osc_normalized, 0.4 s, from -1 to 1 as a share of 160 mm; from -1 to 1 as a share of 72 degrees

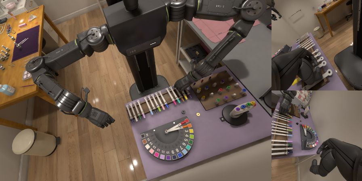R 425 -293 214, 0 0 -100, 67 74 0, 10, tips 15 23 91, 15 56 91, 5 37 62, -8 34 55, -18 32 50. L 304 136 26, -17 0 -99, -4 100 0, 0, tips 15 -29 91, 16 -47 92, 6 -37 59, -8 -34 53, -18 -33 47. Base. Camera 684 -107 809, -51 -2 -86, 30 93 -20

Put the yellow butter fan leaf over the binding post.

[0.000, 0.000, 0.000, 0.000, 0.000, 0.000, 0.74, 0.000, 0.000, 0.000, 0.000, 0.000, 0.000, 0.000, 0.000, 0.000, 0.000, 0.000, 0.000, 0.000, 0.000, 0.000, 0.044, -0.026, 0.202, 0.001, 0.001, 0.025, 0.99, 0.000, 0.000, 0.000, 0.000, 0.000, 0.000, 0.000, 0.000, 0.000, 0.000, 0.000, 0.000, 0.000, 0.000, 0.000, 0.000, 0.000, 0.000]
